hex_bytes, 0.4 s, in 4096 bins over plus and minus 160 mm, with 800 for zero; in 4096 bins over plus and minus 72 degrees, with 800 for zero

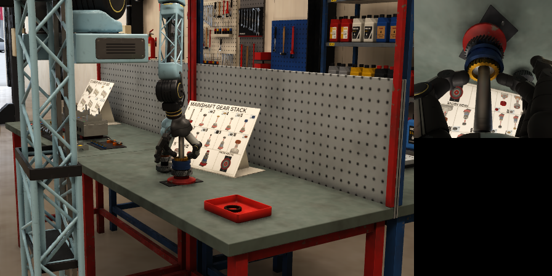R -92 445 2139, 15 94 30, -90 0 44, 46, tips 0 -36 158, 30 95 176, 0 34 161, -30 96 176. Camera 544, 0 17 99, 100 -1 0

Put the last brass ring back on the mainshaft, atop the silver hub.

80E809820800800800CB08007E581280080080080083F81E800800800
